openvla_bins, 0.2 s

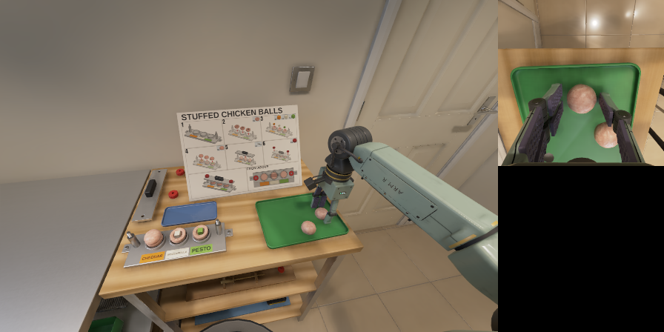R 234 141 563, 0 80 60, 16 59 -79, 52. Base. Camera 476, 0 -80 -60

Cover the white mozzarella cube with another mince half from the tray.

128 128 128 129 128 128 83 128 128 128
